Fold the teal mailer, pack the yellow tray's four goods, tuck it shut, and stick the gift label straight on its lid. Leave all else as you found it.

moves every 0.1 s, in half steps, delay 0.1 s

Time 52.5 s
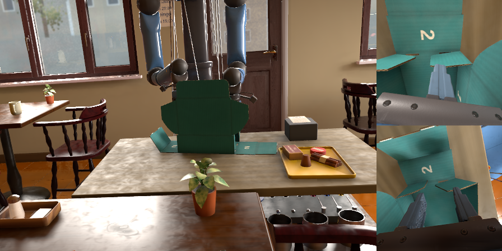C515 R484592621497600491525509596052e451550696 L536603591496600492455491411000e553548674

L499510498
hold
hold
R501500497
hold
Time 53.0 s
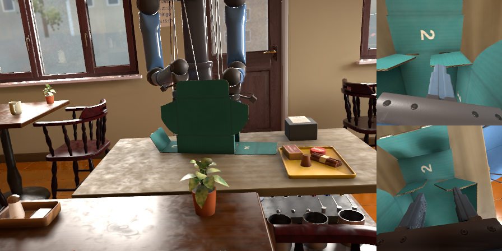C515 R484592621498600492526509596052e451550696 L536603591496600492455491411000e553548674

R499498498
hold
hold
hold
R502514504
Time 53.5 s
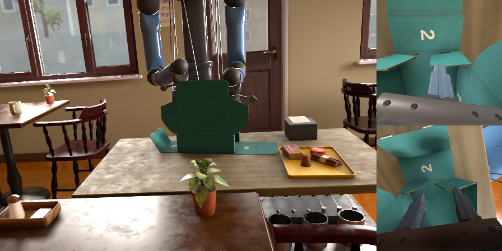C515 R484591621498600492526509596052e451550696 L536603591496600492455491411000e553548674

R503526507
R503528505
R502524499
R500514491
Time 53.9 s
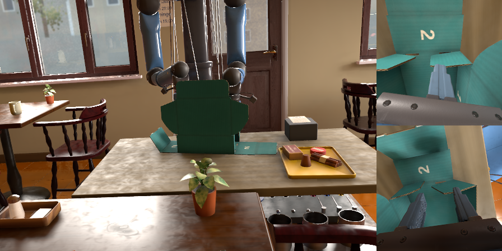C515 R484596622498600492526509596052e450550697 L536603591496600492455491411000e553548674

R497504484
R496504478
R493506472
R492510469
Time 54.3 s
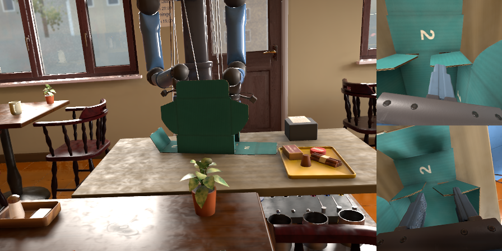C515 R483597619498600492526508596052e451550694 L536603591496600492455491411000e553548674

R493514468
R493516468
R492520470
R491522473
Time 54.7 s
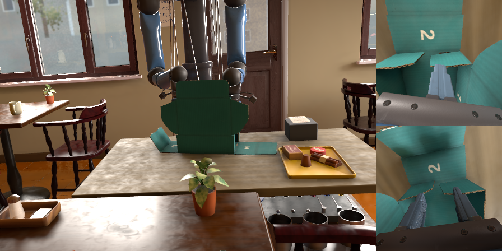C515 R482600612498600492526508596052e453549689 L536603591496600492455491411000e553548674

R494524478
R496528487
R498530496 L502504499
R499530498 L509484505
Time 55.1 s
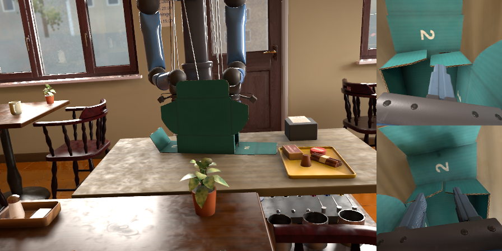C515 R481602608498600493526507596052e454549687 L536603591496600491455491411000e553548674

L520464508502496499500
L536470501503470501500
L549490496505440502500
L557502495505428502500
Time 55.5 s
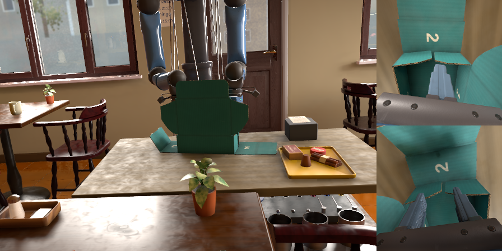C515 R481602608499600493526507596052e454549686 L542597593497600492470492405000e554548675

L562506490504426500500
L562508490504426500500
L560508491504426503500
L560510491504424503500
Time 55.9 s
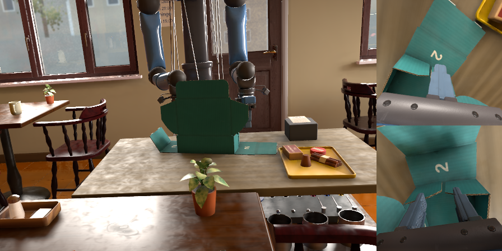C515 R481602608499600493526507596052e454549686 L555598592500600494526495404000e557548674

L557512490504424500500
L555516489504426500500
L557522488505428502500
L568542481504434500500
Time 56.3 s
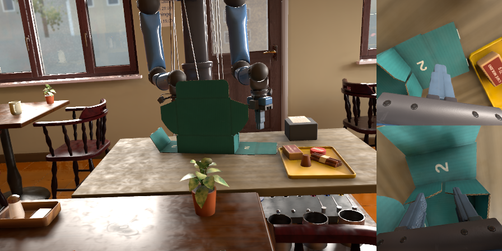C515 R481602608499600493526507596052e454549686 L568601591500600497575498434000e560547670

L576560473503442501500
L565560473503454501500
L546548480502466499500
L523528487502480499500
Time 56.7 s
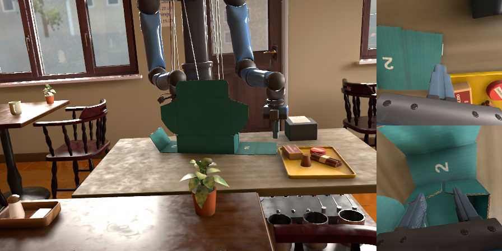C515 R481602608498600493526507596052e454549686 L583612586500600500595500469000e564544662

L505510493500494500500
hold
hold
hold
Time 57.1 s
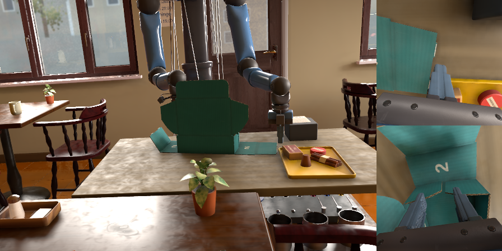C515 R481602608499600493526507596052e454549686 L584614585500600500597500474000e565544662

hold
L499504494
hold
L499504494
hold
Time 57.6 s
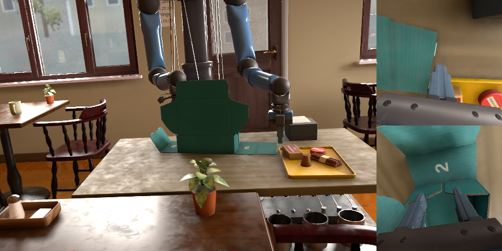C515 R481602608499600493526507596052e454549686 L584614585500600500597500474000e565544661

L500502496
L500504496
L500518496
L498532496
L497532499
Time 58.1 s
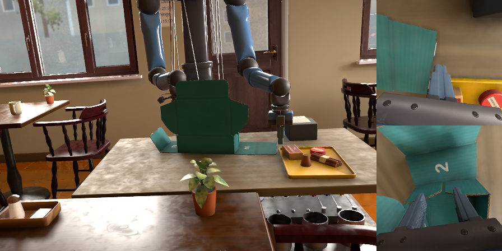C515 R481602608499600493526507596052e454549686 L584617585500600500597500474000e565543660

L497524499
L495514498
L492506497
L491504500
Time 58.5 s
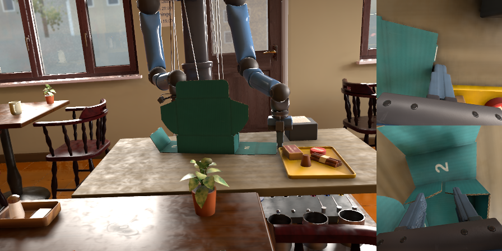C515 R481602608499600493526507596052e454549686 L583620585500600500597500474000e565543660

L491502500
L495496498
L495486498
L492476497504500513500
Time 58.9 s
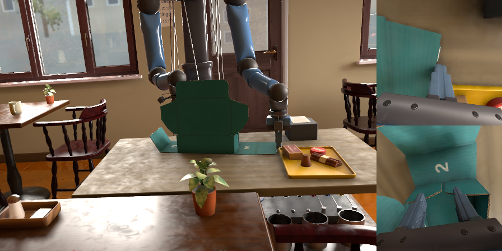C515 R481602608498600493525507596052e454549686 L583619585500600500597499474000e564544661

L488468499509500529500
L487468500513500540500
L483470502514500547500
L477472502514500547500
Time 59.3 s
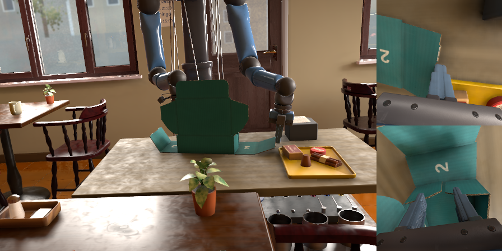C515 R481602608498600493525507596052e454549686 L581612586478597506594523475000e570541656

L470472503512500543500
L469472504506498531500
L467474505498496519500
L461486507492494511500
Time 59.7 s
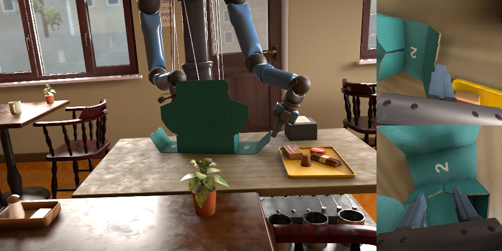C515 R481602608498600493525507596052e454549686 L575606587453588511585548477000e573540654

L459498506487492506500
L461512503485490505500
L468526498483488506500
L480536492486490507500
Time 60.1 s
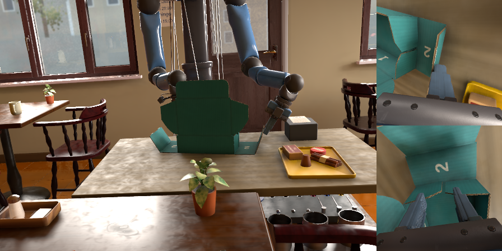C515 R481602608499600493525507596052e454549686 L567606589449586498584549478000e568544664

L489544487488492508500
L493548486492494506500
L492544488
L489514492499498503500
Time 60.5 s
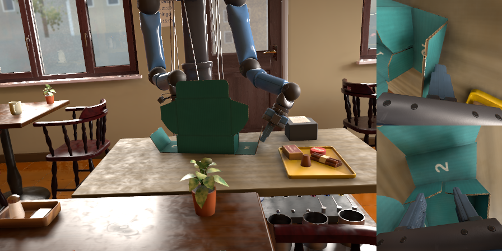C515 R481602608499600493525507596052e454549686 L565614587445583489583551478000e568544664

L487482495
L482464500501500502500
L476460500
L469460504497500499500
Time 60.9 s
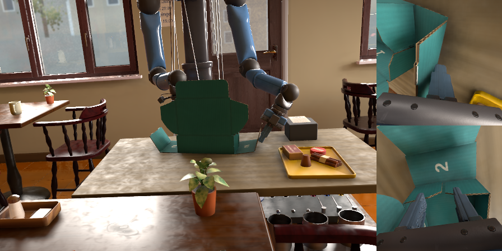C515 R481602608499600494525507597052e454549686 L563610587445582488582552478000e567546667

L462460505496498495500
L457464507491496491500
L454468506488496488500
L469482504490496494500
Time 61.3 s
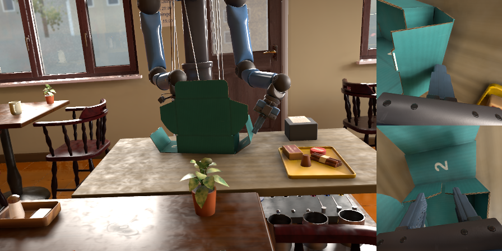C515 R482602608499600492525508596051e454549687 L555601589450585482586546477000e561548677

L486496498496498497500
hold
hold
L480500496493498495540
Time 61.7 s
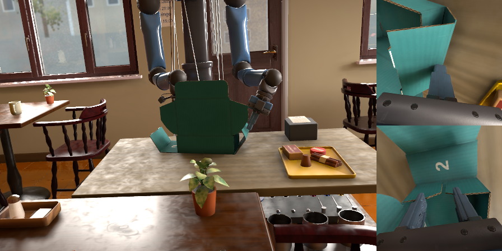C515 R482602608499600492526508596051e454549687 L552599590452585479587543477000e560549679

L466494499486496489540
L462492500484496485540
L467492500484496485540
L472490498489498487540
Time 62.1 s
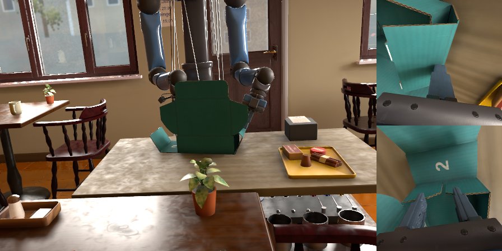C515 R482602608499600492526508596051e454549687 L546597591460586470591534475005e557550688

L480488496495500489540
L487490495497500490540
L488496494497500488540
L481506493496500487530
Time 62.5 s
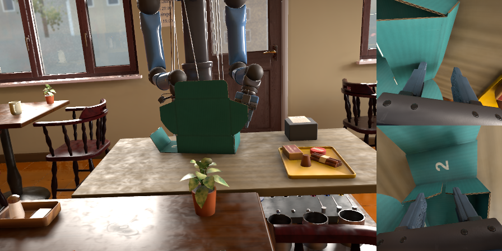C515 R482602608499600492526508596051e454549687 L543594591467588465593524474062e557550691

L476518492497500488500
L479528488498500487500
L484536485498500486494
L491540486494500483500
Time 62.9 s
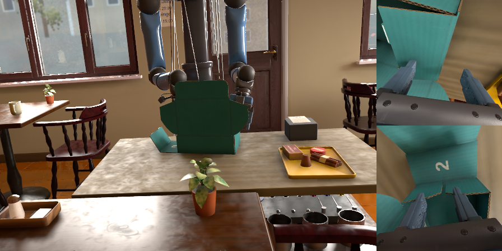C515 R482602608499600492526508596051e454549687 L539598590476590463595514474085e557550691

L496546491495500480500
L500558491493498477494
L501562493493498477494
L501558497497500479494
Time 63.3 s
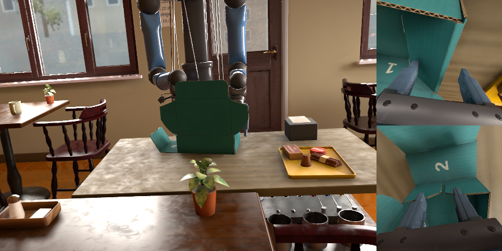C515 R482602608499600492526507596052e454549687 L538608589490590458596499474073e556550692

L501546497496500482494
L500528496497500488494
L500512496500500496494
L500502496500500500494
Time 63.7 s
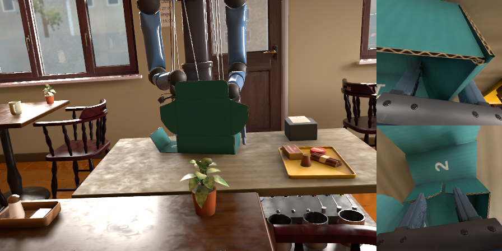C515 R482602608499600493526507596052e454549687 L538616589499590456596488473061e556550691

L500502496501500502494
L500502496502500504494
L502500495503500505494
L502500495503500512494
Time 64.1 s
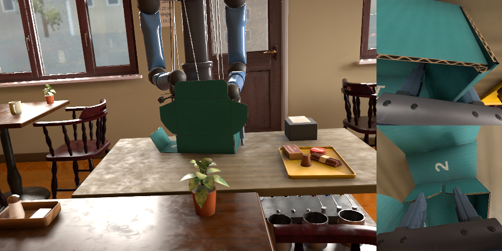C515 R481602608499600493526507596052e454549687 L538616589498590457596490473049e556550691

L504500494506500517494
L504500494506500522494
L502502495505500520494
L500502496500500504494
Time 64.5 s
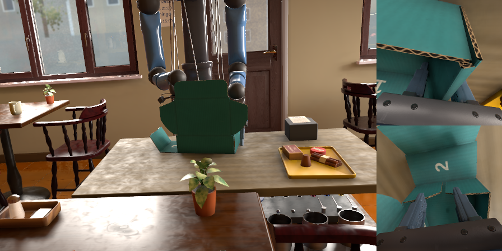C515 R481602608499600493526507596052e454549687 L538616589486591460596503474038e556550690

L500500496497500490494
L497500495497500490494
L500502496500500496494
L500502496500500500494
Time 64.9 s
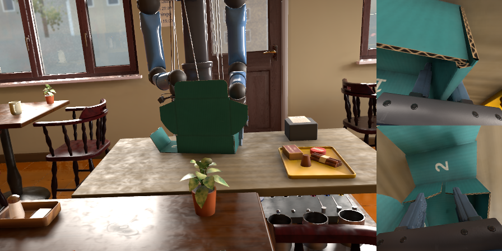C515 R481602608499600493526507596052e454549687 L538616589489591459596500474026e556550691

L500502496500500500494
L500502496500500500494
L500502496502500499494
L500502496502500499494
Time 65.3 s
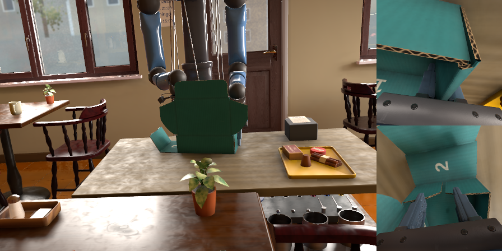C515 R481602608499600493526507596052e454549687 L539616589489591459596500474015e556550691

L498502496500500500495
L498502496498500496495
L496502497497500488500
L496502497497500488496
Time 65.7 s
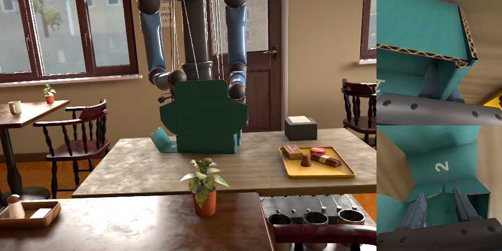C515 R481602608499600493526507596052e454549687 L539615589491591459596498474013e556550691

L496508497499500498500
L498508496503500507500
L498504496505500515500
L498500496504500513504
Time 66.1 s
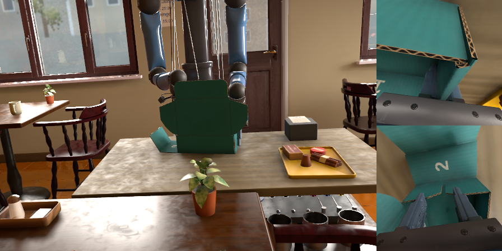C515 R482602608499600493526507596052e454549687 L539616589489591459596500473013e556550691

L496498497502500504500
L496498495499500498500
hold
L496502497500500500500
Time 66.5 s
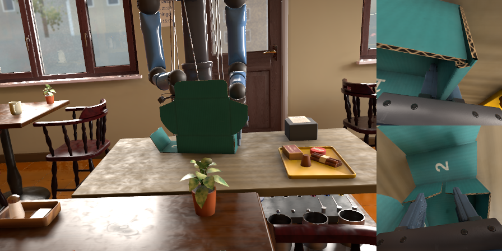C515 R481602608499600492526508596052e454549687 L539616589489591459597500474013e556550691

hold
hold
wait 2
L496508497501500502509
L496512497
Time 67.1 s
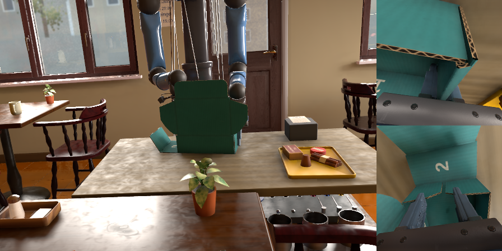C515 R481602608499600492526508596052e454549687 L539616589489591459597499474013e556550691

L496512497
L496512497
L496514497
L496514497500500500523
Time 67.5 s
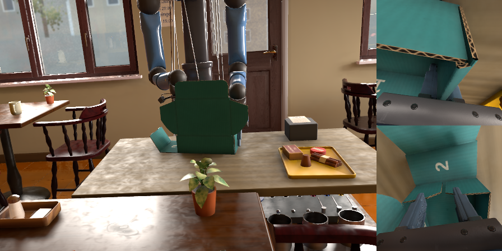C515 R482602608499600492526508596052e454549686 L539616589489591459597500474013e556550690

L496516497
L497514495
L499514494498500496500
L501512493497500493500
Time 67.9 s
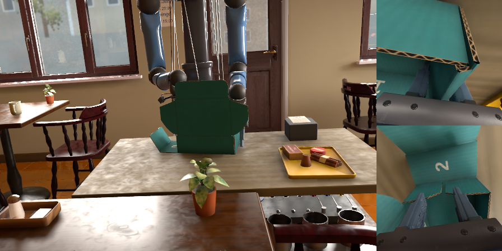C515 R482602608499600492526508596052e454549686 L539617589489591459596500473036e556550690

L504512489490500489500
L507510488485500483500
L507514488487500482500
L505520487489500485500
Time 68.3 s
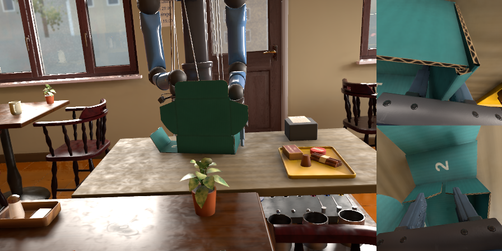C515 R482602608499600492526508596052e454549686 L540616588497588453596489473036e556550692

L501526488491498491500
L500532491
L500534491
L500534491
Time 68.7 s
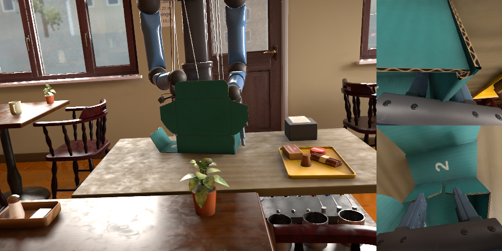C515 R482602608499600492526508596052e454549686 L541616588501587451595484473036e556550692

L500534491
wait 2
L501520493
L502510495497498499494
L494504501504496503500
L486502507510496506500
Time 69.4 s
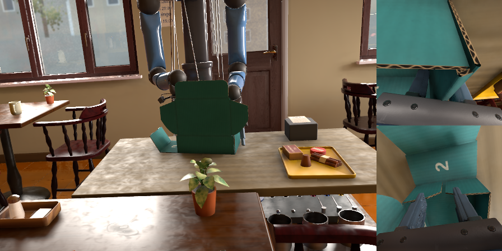C515 R481602608499600492526508596052e454549687 L541616588501588452595484473036e556550692

L487504506509498505500
L496502500505500502494
L500502496504500503500
L500504496503500505494
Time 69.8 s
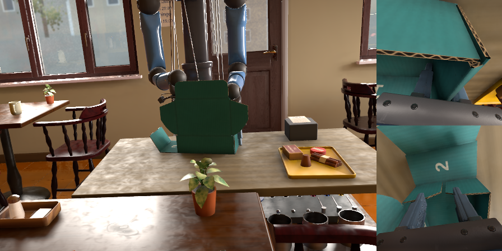C515 R481602608499600492526508596052e454549687 L539616589498590457596489474026e556550691

L500504496503500510500
L499504498505500515494
L501502497507500519500
L501502497507500519495
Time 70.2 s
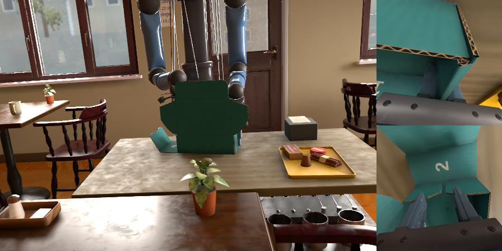C515 R481602608499600492526508596052e454549687 L539616589489591459596500473015e556550690

L502502495502500504500
L504502494498500492495
L502502495497500495504
hold
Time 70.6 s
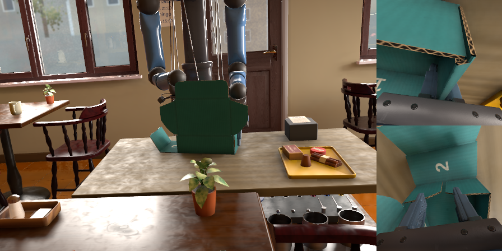C515 R481602608499600492526508596052e454549687 L539616589489591459596500474013e556550691

hold
L500506496500500500509
L500512496
L500514496
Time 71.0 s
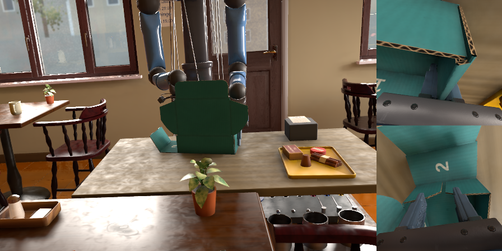C515 R481602608499600492526508596052e454549687 L539616589489591459596500474013e556550690

L500516496
hold
L502518495500500500523
hold
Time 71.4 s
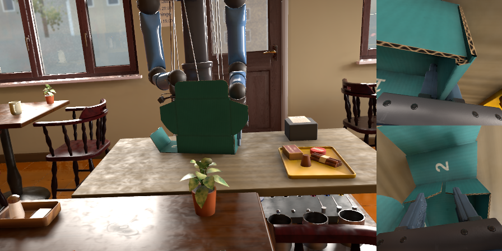C515 R481602608499600492526508596052e454549687 L539617589489591460597500474027e556550690

L499512494
L501514493497500499500
L503512492495500494500
L506512488491500486500
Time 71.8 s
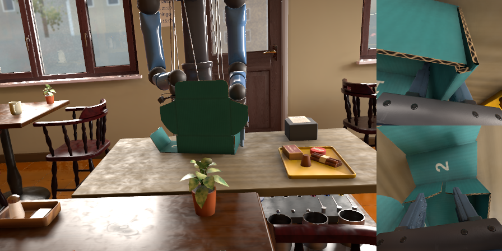C515 R481602608499600492526508596052e454549687 L539617589491590458596497474036e556550691

L506510486486502485500
L508514485486502485500
L506520486489500485500
L505530487491500491500
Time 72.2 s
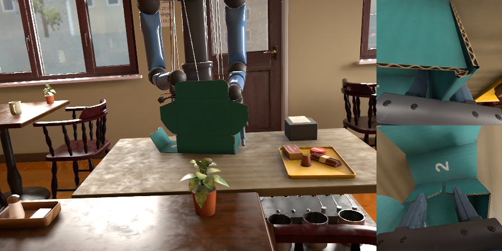C515 R481602608499600492526508596052e454549686 L541616588500588452595485473037e556550692

L504540485
L505544487
L505544487
hold
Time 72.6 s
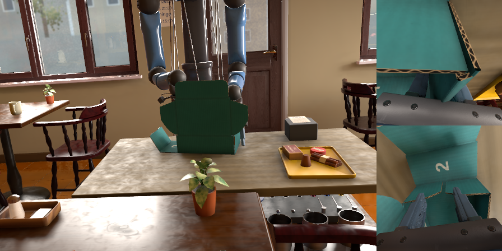C515 R481602608499600492526508596051e454549686 L540616588499588452595485472036e556550692

hold
R497524499 L506526488
R497520499 L505512493496496495494
R497514499 L497506499502494499500
R496510500 L488502503508494503500
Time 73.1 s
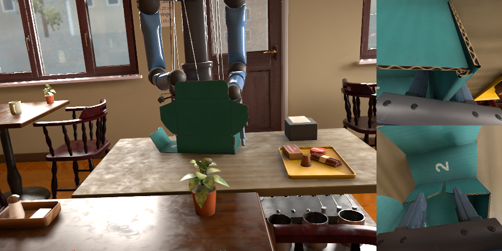C515 R481602608499600493526507596052e454549687 L540616588500589454595486473035e556550692

R497510499 L488500503507496505500
R498510501 L496498500503498507494
R498510501 L500498500501500506500
L500500500500500504494
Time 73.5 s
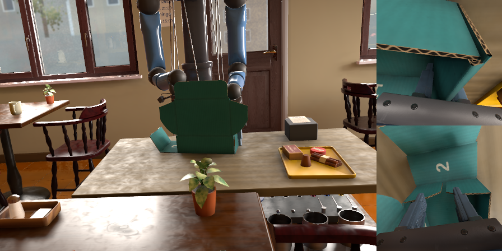C515 R481602608498600492526508596052e454549687 L539616589496591458596492474025e556550691

hold
L500502500500500500494
hold
L500502500499500498494
